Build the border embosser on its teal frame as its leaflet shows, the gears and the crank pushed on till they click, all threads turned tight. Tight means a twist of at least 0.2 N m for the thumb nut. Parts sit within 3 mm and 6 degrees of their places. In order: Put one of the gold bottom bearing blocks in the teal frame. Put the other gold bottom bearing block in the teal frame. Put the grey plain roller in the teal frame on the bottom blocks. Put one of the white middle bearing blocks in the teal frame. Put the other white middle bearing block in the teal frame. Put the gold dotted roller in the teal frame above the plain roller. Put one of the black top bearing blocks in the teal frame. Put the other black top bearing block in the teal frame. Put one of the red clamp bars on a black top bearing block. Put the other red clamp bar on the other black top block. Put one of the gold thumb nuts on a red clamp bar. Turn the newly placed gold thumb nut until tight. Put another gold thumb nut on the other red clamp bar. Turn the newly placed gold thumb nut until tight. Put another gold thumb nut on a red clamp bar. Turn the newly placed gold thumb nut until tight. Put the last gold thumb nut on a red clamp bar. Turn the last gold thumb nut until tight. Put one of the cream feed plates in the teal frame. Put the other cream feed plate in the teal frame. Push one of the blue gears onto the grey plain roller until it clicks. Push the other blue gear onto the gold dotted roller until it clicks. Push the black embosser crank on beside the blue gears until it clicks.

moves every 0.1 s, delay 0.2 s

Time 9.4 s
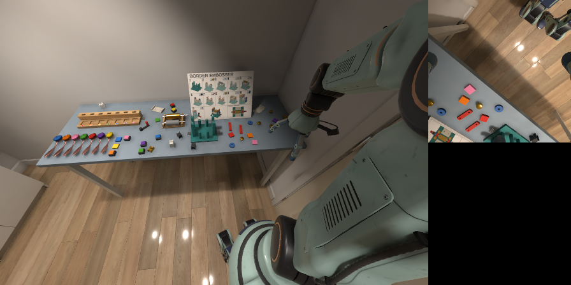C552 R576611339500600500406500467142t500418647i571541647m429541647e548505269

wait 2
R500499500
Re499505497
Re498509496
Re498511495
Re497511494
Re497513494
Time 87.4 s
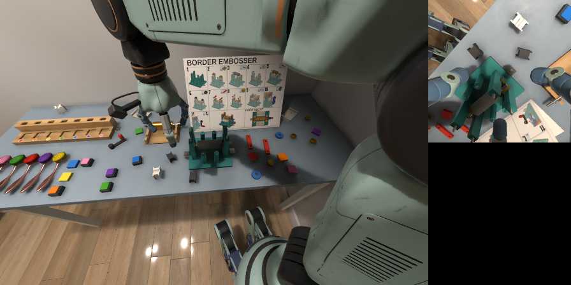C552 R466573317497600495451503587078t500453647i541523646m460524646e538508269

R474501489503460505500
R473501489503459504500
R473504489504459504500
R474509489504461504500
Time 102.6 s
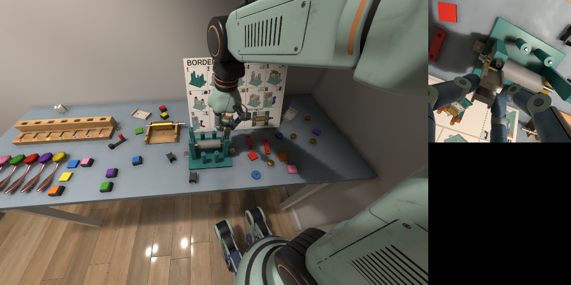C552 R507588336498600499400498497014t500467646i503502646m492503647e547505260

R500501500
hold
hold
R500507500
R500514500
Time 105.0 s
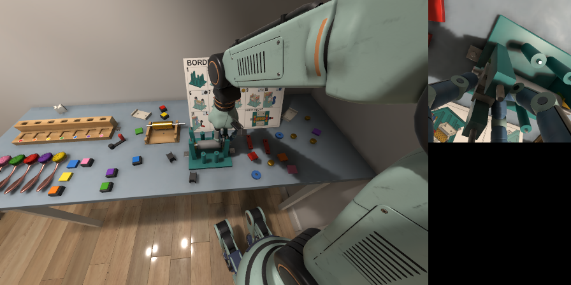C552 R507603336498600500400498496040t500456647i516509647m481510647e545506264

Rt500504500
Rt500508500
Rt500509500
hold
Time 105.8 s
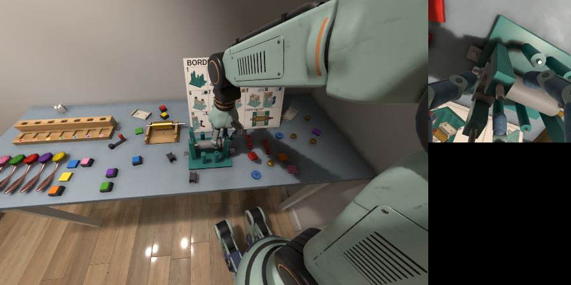C552 R507600336498600500400498496060t500462647i533519647m467519647e546505264

R500463501t500501500i499499500m501499500
R498455503501499500500t500505499i494497499m506497499
R495452507501497500500t500501500i499500500m501499500
R488460520504493499500
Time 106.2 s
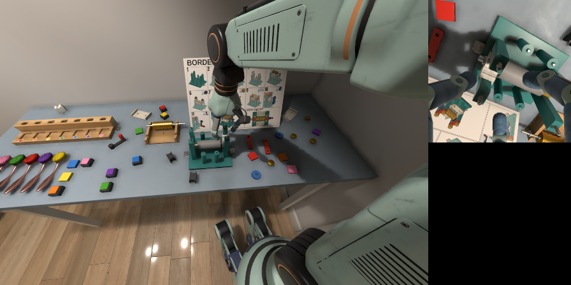C552 R507585336498600500400498496057t500464647i532518647m469518647e548505260

R480473534507488499500t500499500i501501500
R474487542508485499500
R472497545509484499500
R474505544509484498500
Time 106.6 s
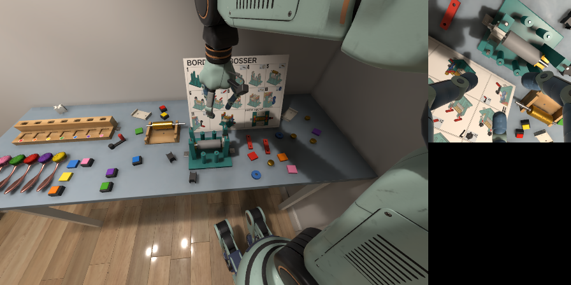C552 R499572349498600509402500480056t500464647i531518646m469518647e543507268

R477510539508486498500
R483516528506490499500
R490520515504494500500
R496520507
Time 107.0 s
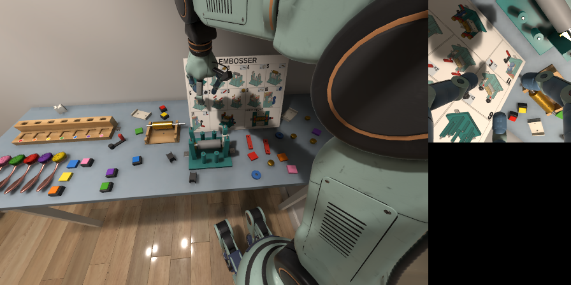C552 R489577366498598519408506460056t500464646i531518646m469518647e536511279

R499517502
R500509501501500500500
hold
hold
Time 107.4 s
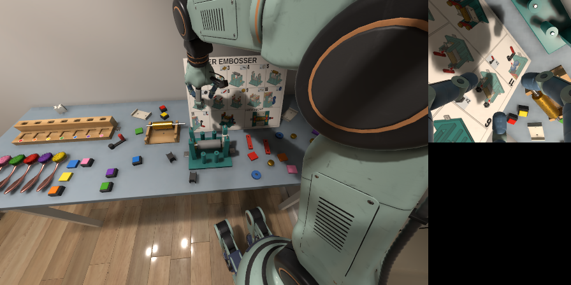C552 R489583367498598521409507459056t500464646i531518646m469518647e535512280

hold
B500501500
B501503500
B502506500
B503508500
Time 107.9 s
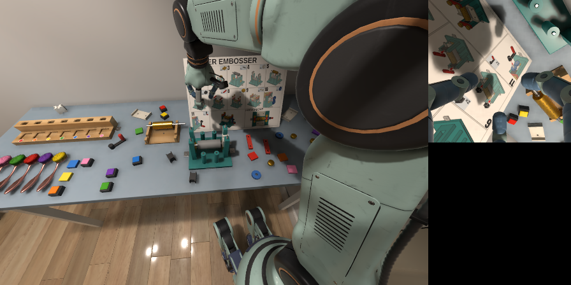C552 R489583367498598521409507459056t500464646i531518646m469518647e536512280

B503510500
B504512500
B505514500
B506516500
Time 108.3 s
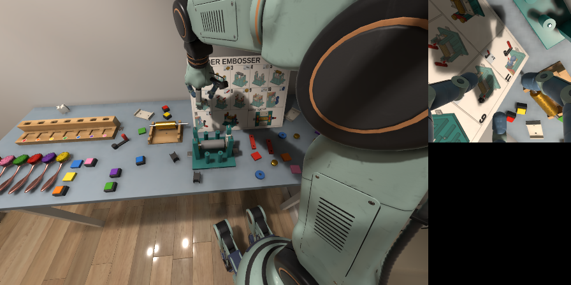C552 R489583367498598521409507459056t500464646i531518646m469518647e535512280

B507519500
B508521500
B509523500
B509524500
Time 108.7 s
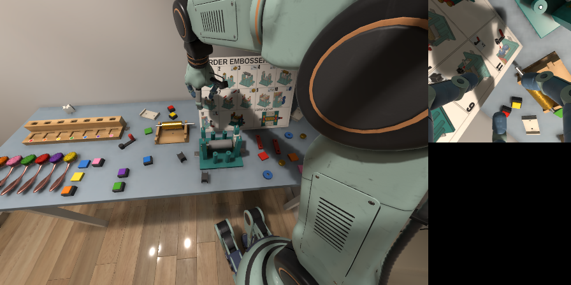C552 R489583367498598521409507459056t500464646i531518646m469518647e535512280

B510526499
B510528499
R499501500 B511529500
B512530500
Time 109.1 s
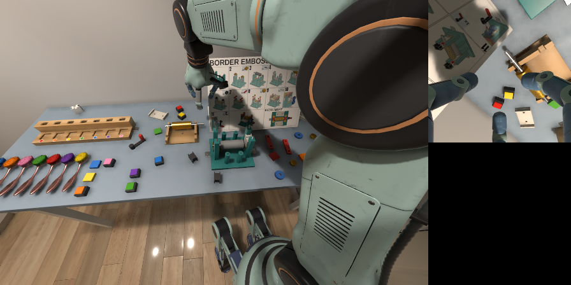C552 R489583367498598521409507459056t500464646i531518646m469518647e535512280

R500500500 B512532500
B512534500
B513535500
B514536500
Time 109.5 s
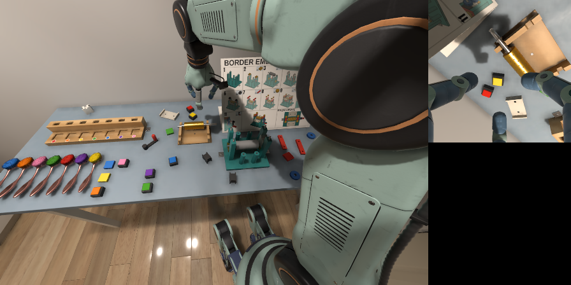C552 R488583367498598521409507459056t500464646i531518646m469518647e535512280

B514537500
B514538499
B514539499
B514539500
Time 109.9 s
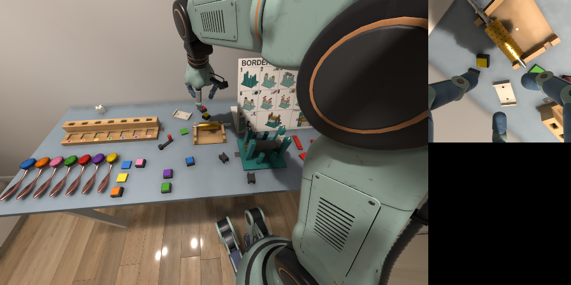C552 R489583367498598521409507459056t500464646i531518646m469518647e538512280

B515539500
B515539500
B515540500
B515541500
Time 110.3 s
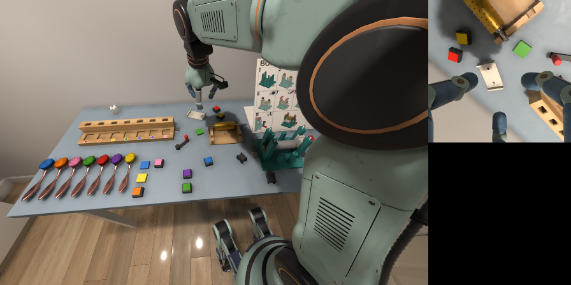C552 R488583367498598521409507459056t500464646i531518646m469518647e535512280

B515540500
B515541499
B515540499
B515540500
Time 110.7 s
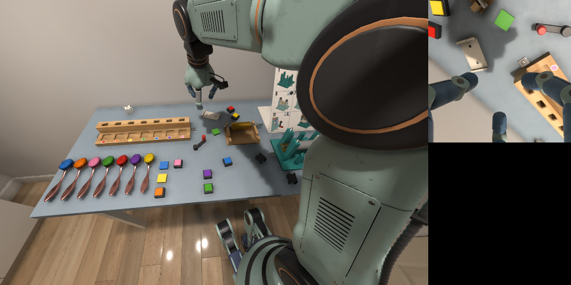C552 R489583367498598521409507459056t500464646i531518646m469518647e536512280

B515539500
B514539500
B514538500
B514537500
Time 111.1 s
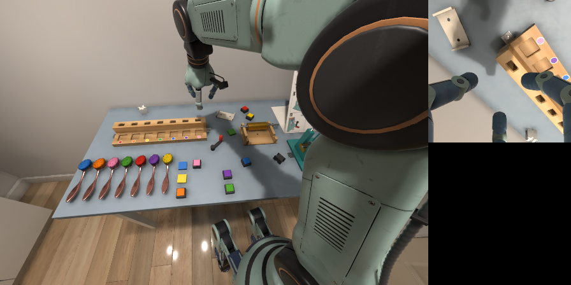C552 R489583367498598521409507459056t500464646i531518646m469518647e538512280

B514536500
B513534499
B512533499
B512532500
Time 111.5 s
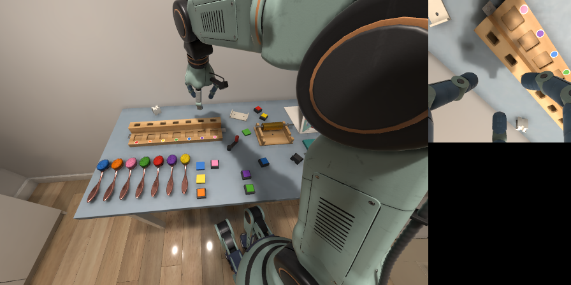C552 R489583367498598521409507459056t500464646i531518646m469518647e537512280

B512531500
B511529500
B510528500
B509526500
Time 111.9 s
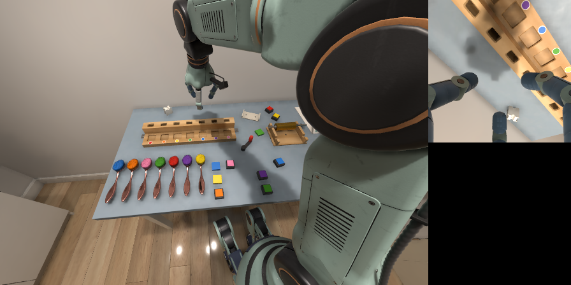C552 R489583367498598521409507459056t500464646i531518646m469518647e537512280

B509524500
B508522500
B507520500
B507518500
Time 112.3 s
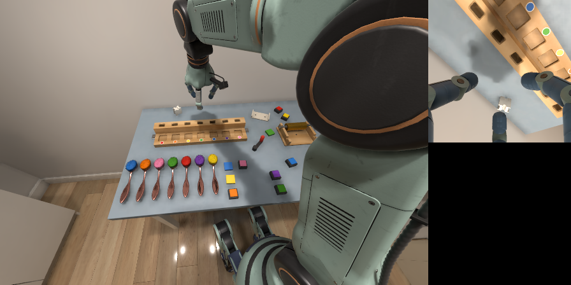C552 R489583367498598521409507459056t500464646i531518646m469518647e536512280

B506516500
B505514500
B505512500
B504510500
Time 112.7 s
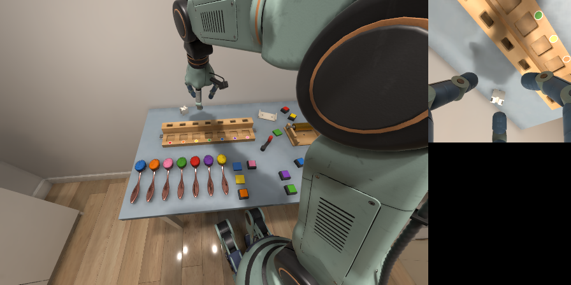C552 R489583367498598521409507459056t500464646i531518646m469518647e536512280

B503507499
B502505499
B501503500
hold
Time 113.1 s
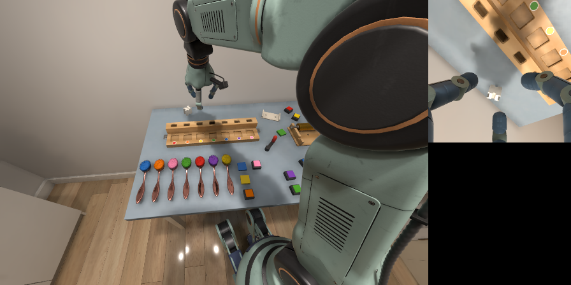C552 R489583367498598521409507459056t500464646i531518646m469518647e536512280

hold
hold
R495500507
R489500515
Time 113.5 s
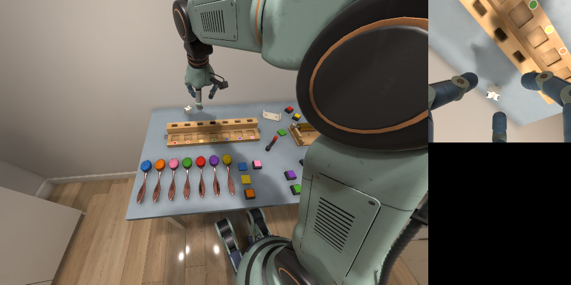C552 R489583367498598521409507459056t500464646i531518646m469518647e535512280

R484501523
R480500529
R476500534
R473502538
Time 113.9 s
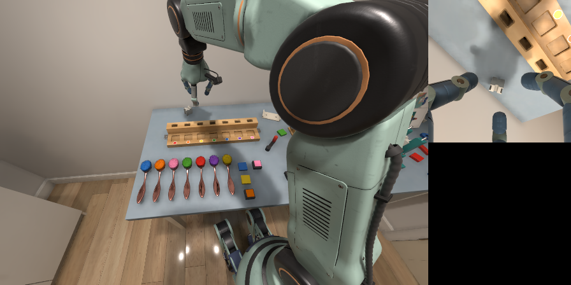C552 R481582378498598520409507459056t500464646i531518646m469518647e529518289

R472508539
R475517536
R482528525501499500500
R490536514
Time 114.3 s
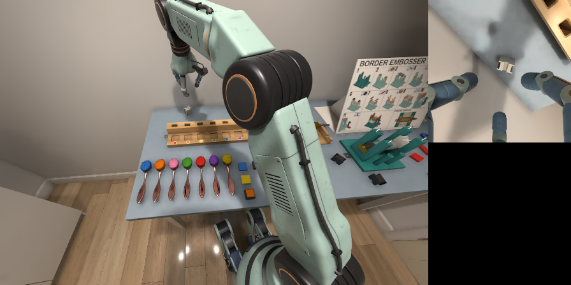C552 R471586392498598520409507459056t500464646i531518646m469518647e517536306

R496533506
R499526502
R500520500
R500514500
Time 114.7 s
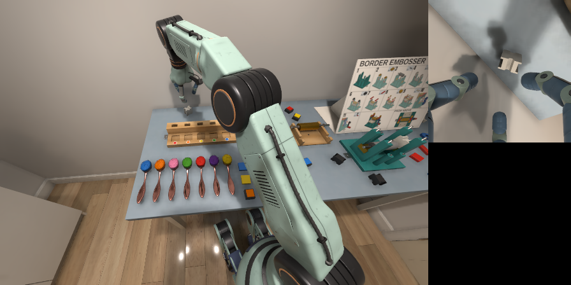C552 R468600396498598520409507458056t500464646i531518646m469518647e515541309

R500507500
R500503500
R500500500
hold
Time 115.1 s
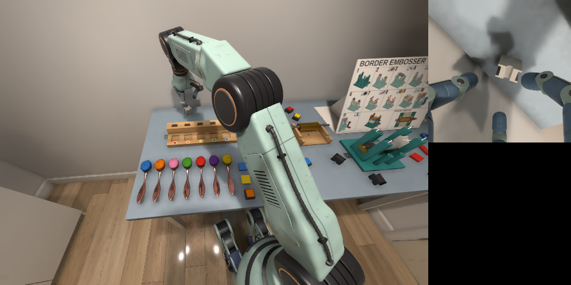C552 R468604396498598521409507458056t500464646i531518646m469518647e515541309

R500501500
R500508500499500502500
R499516500498499504500
R499523499498499506500
R499525499498499506500
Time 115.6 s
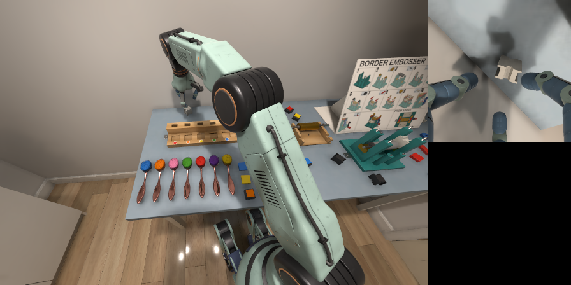C552 R468607396496598520409505458056t500464646i531518646m469518647e516541309

R500523499498499505500
R499519500499499503500
R499514500
R500510500
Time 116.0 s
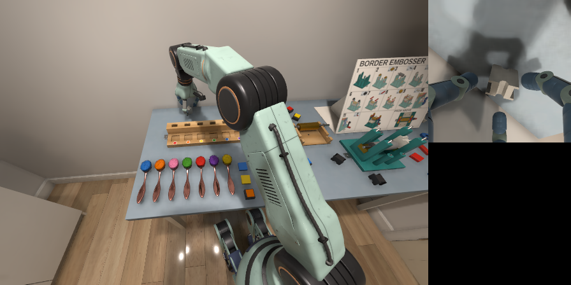C552 R467618396488598517410497457056t500464646i531518646m469518647e518541310

R500508500
R500506500
hold
R500501500
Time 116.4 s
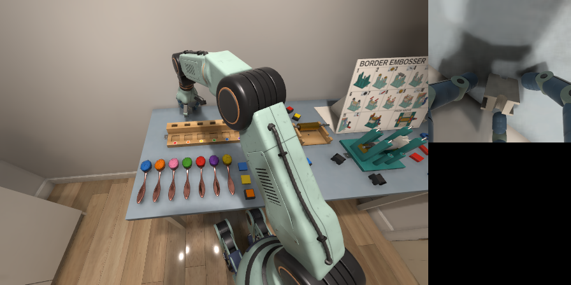C552 R467621396488598517410496457056t500464646i531518646m469518647e517542311

Rt500505500i496497500m505497500
hold
hold
Rt500505500i496498500m505497500
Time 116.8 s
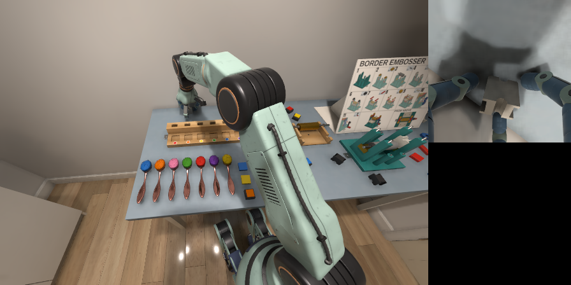C552 R467621396488598517410496457047t500468646i528516646m473516647e517542311

Ri496498500m505497500
Rt500505500i496498500m505497500
Rt500505500i496498500m505497500
Ri496498500m505497500
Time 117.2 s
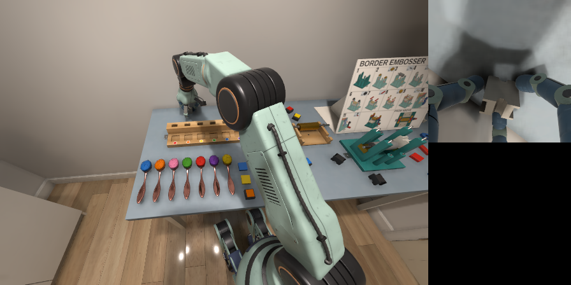C552 R467621396488598517410496457038t500473646i524514646m477513647e517542311

Rt500505500i496498500m505497500
Rt500505500i496498500m505497500
Ri496498500m505497500
Rt500505500i501500500m501500499
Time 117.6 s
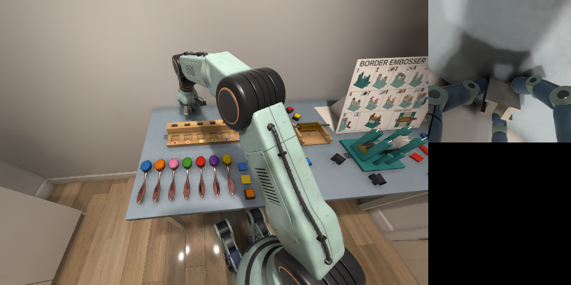C552 R467621396488598517410496457027t500479646i520512647m482509647e517542311

Rt500505500
Rt500501500i498499499m503499499
Rt500502498i492496497m508495497
Rt500502498i489495496m511494496
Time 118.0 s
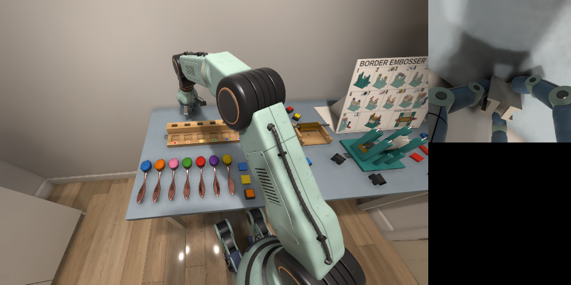C552 R467621396488598517410496457025t500483647i521512647m483510647e517542311

Rt500504498i492496497m509496496
Rm508498497
hold
hold
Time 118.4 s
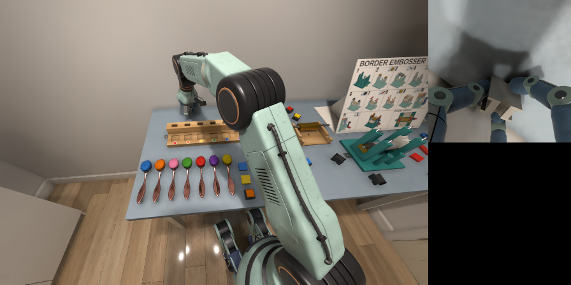C552 R467621396488598517410496457022t500483646i520510646m484507646e517542311

R499492499
R497483497
R489480492
R479484485
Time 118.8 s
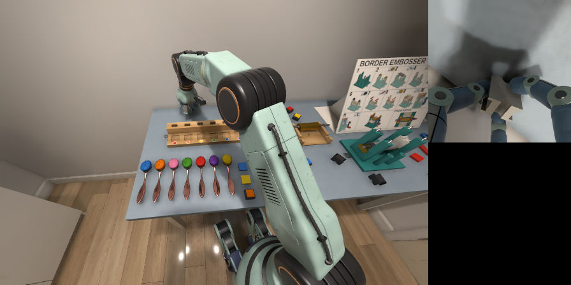C552 R466617395488598517410496457022t500483646i520510646m484508646e517541310

R469491478
R462496474
R460499472
R460500471
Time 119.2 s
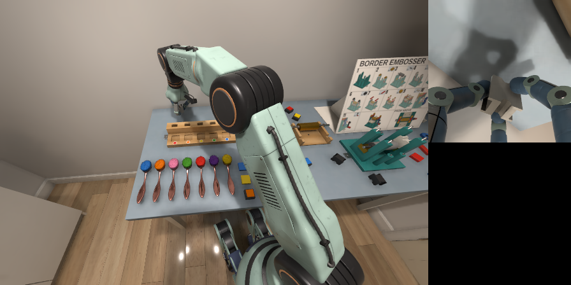C552 R452613385488598517410497457022t500483646i520510646m484508646e513539306

R462502473
R466505476
R474510482499500501500
R483513489
